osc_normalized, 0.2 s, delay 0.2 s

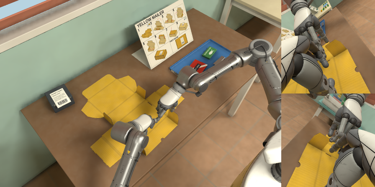R 547 -47 899, 2 20 -98, 11 97 20, 69, tips 9 -8 133, 16 108 135, 7 47 81, -11 44 71. L 546 71 900, 2 -21 -98, -8 97 -21, 15, tips 16 -29 123, 18 -73 124, 7 -47 80, -11 -43 71. Base. Camera 187 486 1901, 43 -43 -79, -71 -70 0

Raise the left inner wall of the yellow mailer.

[0.102, 0.056, 0.005, -0.045, 0.019, -0.162, 0.10, 0.007, 0.033, 0.001, 0.000, -0.041, -0.001, 0.000, 0.000, 0.000, 0.000, 0.000, 0.000, 0.085, 0.178, -0.012, 0.011, -0.004, -0.024, 0.66, 0.000, 0.000, 0.000, 0.000, 0.000, 0.000, 0.000, 0.000, 0.000, 0.000, 0.000, 0.000, 0.000, 0.000, 0.000]
